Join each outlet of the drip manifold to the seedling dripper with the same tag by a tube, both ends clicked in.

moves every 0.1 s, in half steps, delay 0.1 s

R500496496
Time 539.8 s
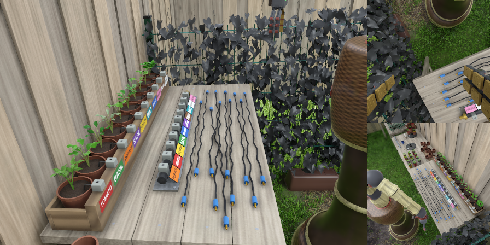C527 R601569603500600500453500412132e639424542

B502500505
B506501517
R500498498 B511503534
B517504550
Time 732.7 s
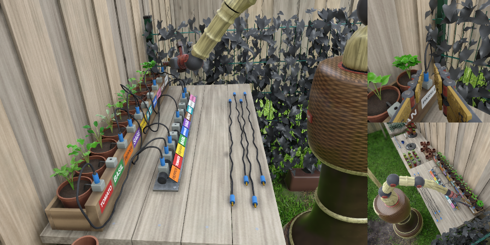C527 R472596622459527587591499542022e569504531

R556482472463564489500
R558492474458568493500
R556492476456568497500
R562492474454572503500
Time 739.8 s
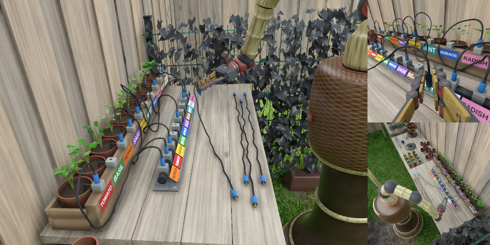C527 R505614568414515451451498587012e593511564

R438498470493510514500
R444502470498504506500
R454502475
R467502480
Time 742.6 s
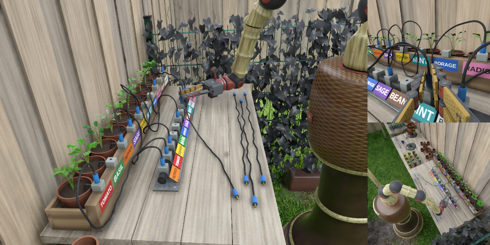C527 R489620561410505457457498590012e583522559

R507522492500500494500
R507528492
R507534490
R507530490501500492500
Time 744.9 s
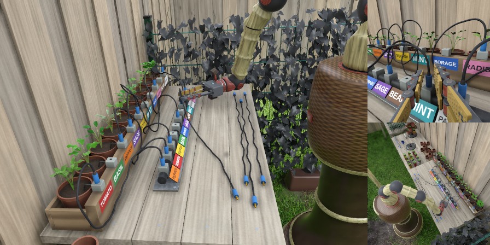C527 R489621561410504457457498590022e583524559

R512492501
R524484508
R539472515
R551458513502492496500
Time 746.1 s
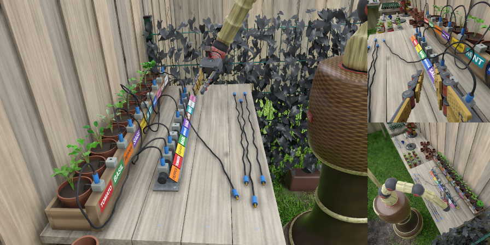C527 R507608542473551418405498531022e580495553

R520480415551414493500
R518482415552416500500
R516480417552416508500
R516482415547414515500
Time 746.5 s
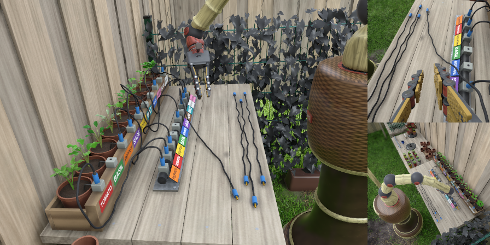C527 R510605525517578440404499471022e571483532

R516486409541414521500
R517494397533414522500
R518500385523412522500
R521506375515410519500
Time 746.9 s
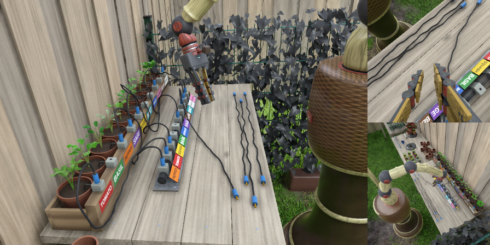C527 R513604504529593477440499420022e573472507

R521510371509408517500
R521514367505408516500
R519514367501410518500
R519514367497410518500
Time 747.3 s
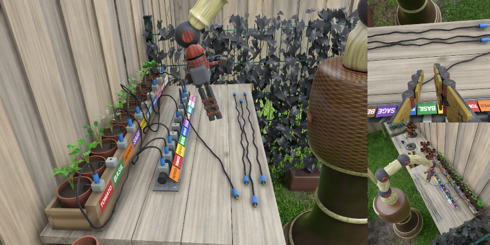C527 R517607476524597502503501400022e577469485

R521512367493410516500
R519514367491410515500
R519516371489410515500
R518522377485410513500
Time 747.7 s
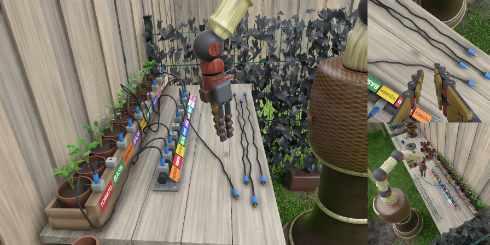C527 R521611448509599509564501423022e583468469

R516526383483410511500
R515532395483410507500
R514538405482412505500
R511540421482422503500
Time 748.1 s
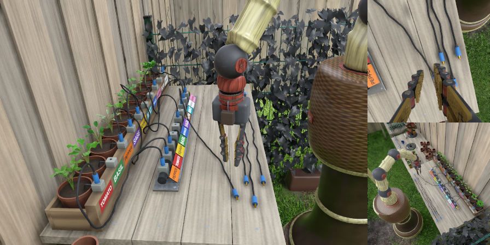C527 R524618424500600501598500479022e586472458

R510536439484438501500
R507528460488458501500
R503518480492478499500
R502508494496492500500
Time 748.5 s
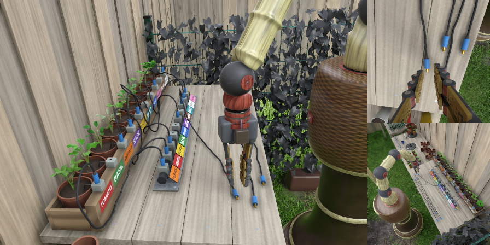C527 R526625414501600494599500513022e584477454

Re508530505
hold
Re504522502
R502498502
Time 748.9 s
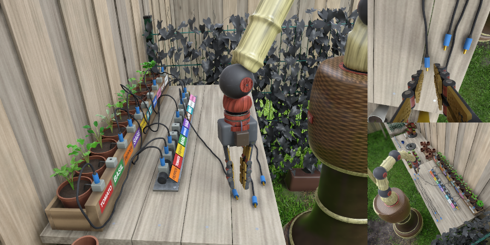C527 R525626414501600493599500514022e585478455

hold
hold
R502498506
hold
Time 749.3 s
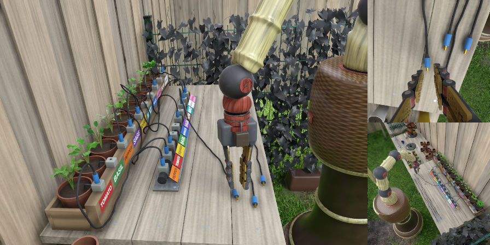C527 R525626414501600493599500514022e584479455

hold
hold
R499502508
R499510514
R496522524500502500500
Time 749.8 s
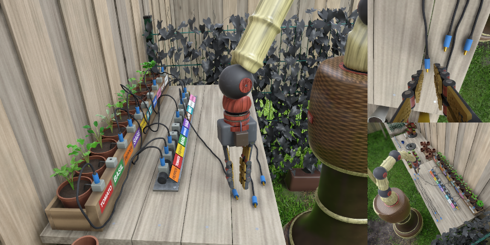C527 R525627415501600493599500514022e584479456

R494528528500504500500
R494530524
R499526516500502502500
R501520510
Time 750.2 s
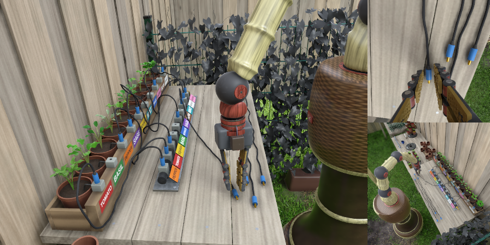C527 R523634420501600493599499512022e581483457

R502512506
R502508504
R504504502
hold
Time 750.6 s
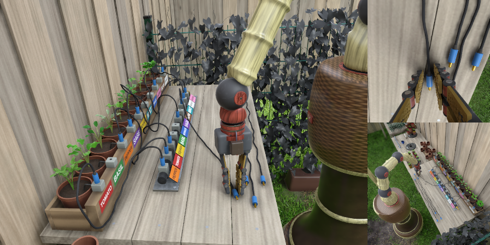C527 R523636421501600493599500511022e580485456

hold
R504500502500500500478
Re502520504
hold
hold
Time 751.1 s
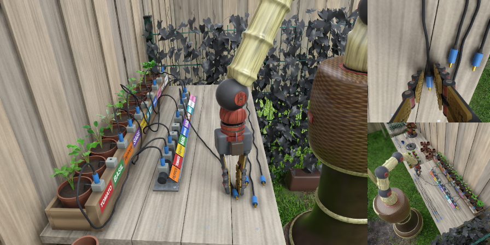C527 R523636420501600494599500511021e581486457

hold
hold
hold
hold
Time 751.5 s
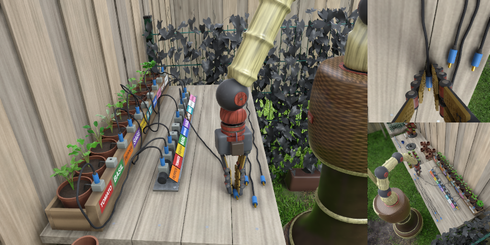C527 R524637421501600494599500511013e581486457

hold
hold
R500494502
R500484502
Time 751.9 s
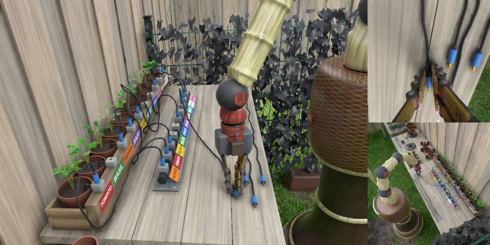C527 R524637421501600493599500511012e581486457

R498464506502498500500
R491438515506496500500
R480416527512494501500e511464511
R469402540520490503500e513464509
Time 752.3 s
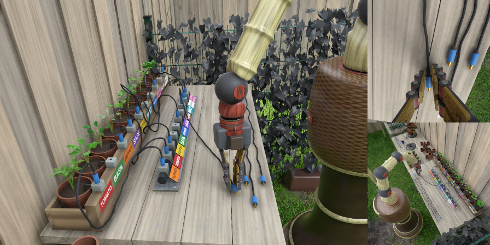C527 R522628423500600496599500513012e583479459

R461392549526488504500
R454388555528486504500
R452388557530486506500
R452388559532486506500
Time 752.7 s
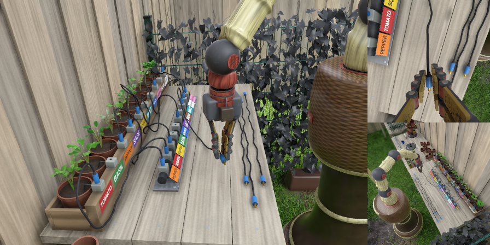C527 R513607433497599513597500522012e587469462

R452386559532486508500
R452386559532486508500
R448390559529486510500
R442396558529484510500
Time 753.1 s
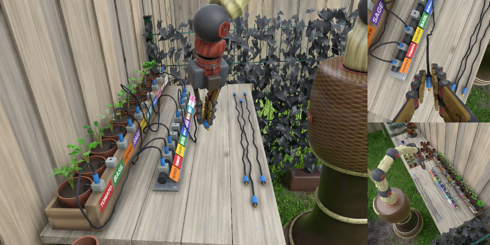C527 R503584445489594532595500532012e590462464

R430408559529484510500
R414422558529486512500
R402436557529486514500
R394446557529484514500
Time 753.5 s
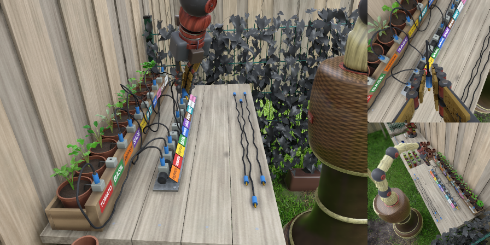C527 R487566457479585548591499542012e586462464

R392450559529484516500
R394454561527484518500
R409466566527484518500
R435482576527484518500
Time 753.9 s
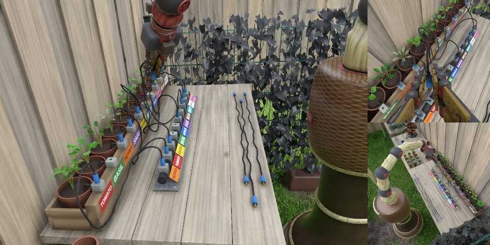C527 R464557469465572560586499551012e578467465

R466508588527484518500
R493528600525484518500
R515546609525484518500
R526556614523484520500
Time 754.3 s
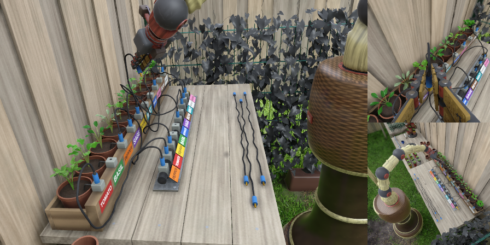C527 R457560487451555567580499560012e579469471

R530562614523486520500
R530562614523486520500
R529564608523486520500
R525568600523486520500
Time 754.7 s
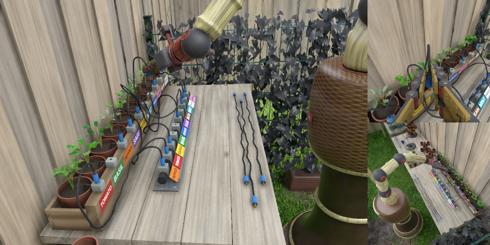C527 R463573511437536569573499568012e581477481

R520574586523486522500
R515580571521486521500
R502580554517486519500
R487572539515488517500
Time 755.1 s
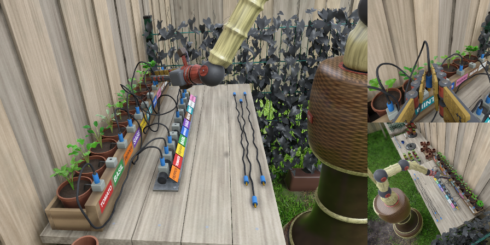C527 R465588527427516566567498574012e576495488

R470554524511492513500
R455536513505494508500
R447516506
R454506503
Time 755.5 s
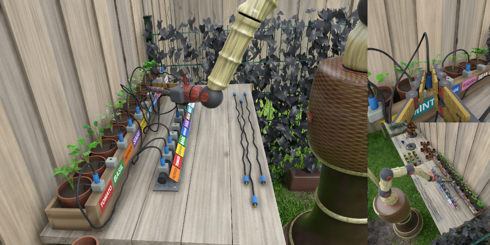C527 R457599532422505563563498578012e569509491

R466500500
R480500501
R490498501
hold
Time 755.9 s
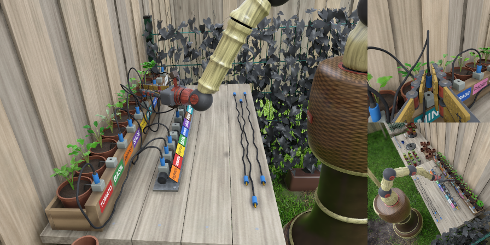C527 R450600532422506563563498578012e567511491

Re514528503
R502496502
hold
hold
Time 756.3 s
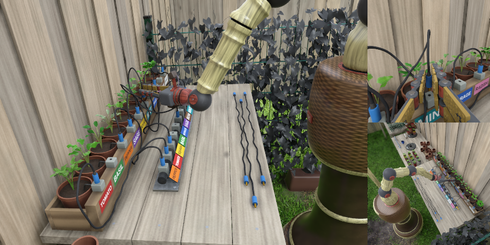C527 R450600532422506562562498578012e567512491

hold
hold
R504494502
hold
hold
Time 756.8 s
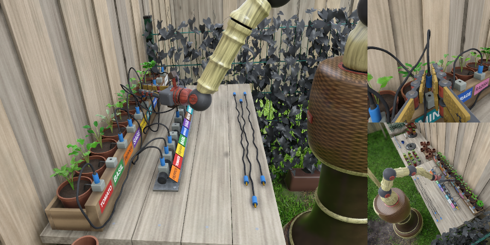C527 R450600532422506562562498578012e567512491

Re508524501
Re508524501
hold
hold
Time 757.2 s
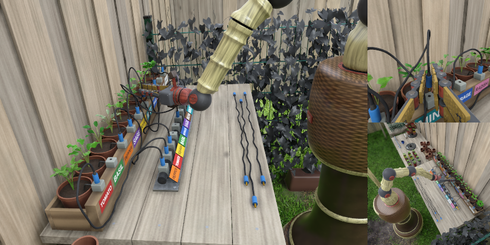C527 R450599532422505563563498578012e569513491

R504502500
R504508502
R504512502
R502512502
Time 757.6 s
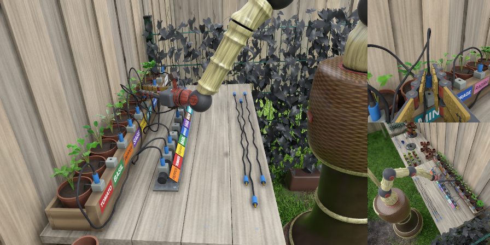C527 R450602532422506562563498578012e568514491

R502514502
R504516502
R506514502500500498500
R506514502
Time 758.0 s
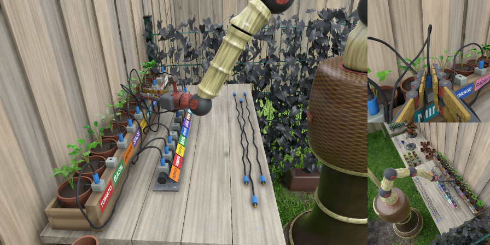C527 R450604532422505562562498578012e567517491

hold
hold
hold
R506510504495500492500e504500502
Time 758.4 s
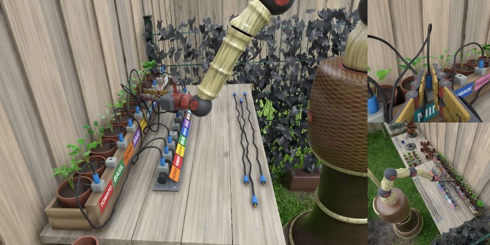C527 R450605532422505563563498578012e567517491

R506510502489500487500
R508510503487500483500
R510516501487500481500
R512526501489500483500
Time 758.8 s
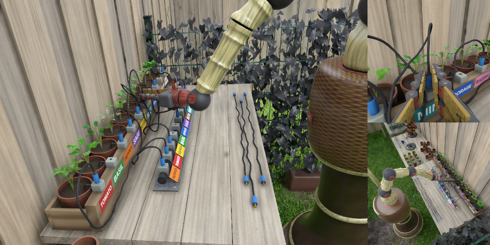C527 R450605532423516562563498578012e568512491

R514538501491500487500
R516546501
R516548501
R514542503493500489500
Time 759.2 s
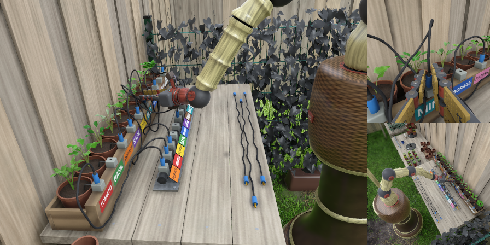C527 R450606532423517562563498578012e568513492

hold
hold
R514540503
R510522501496500494500
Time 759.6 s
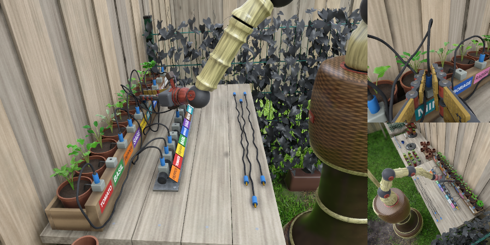C527 R450606532424518562563499578012e568512492

R506504500500498498500
R504496500500498500500
R504490500
R504492500
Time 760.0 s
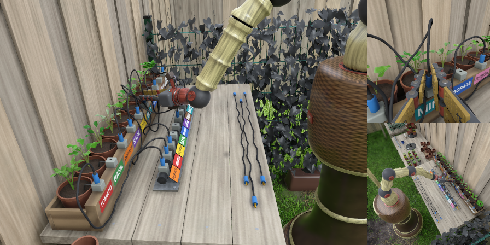C527 R450606532423518562562498578012e568511491

R504494500
R504496500
hold
hold
R504496500500500500510
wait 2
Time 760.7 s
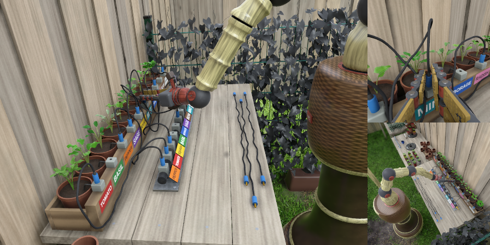C527 R450606532423518562562498578012e568511491

hold
hold
hold
R506494500
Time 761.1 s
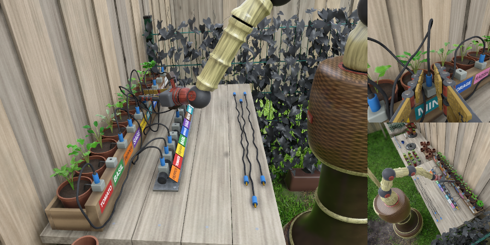C527 R450606532423518562562498578022e569511491

R510492495
R523482486
R538470476498502500500
R550458473496510496500
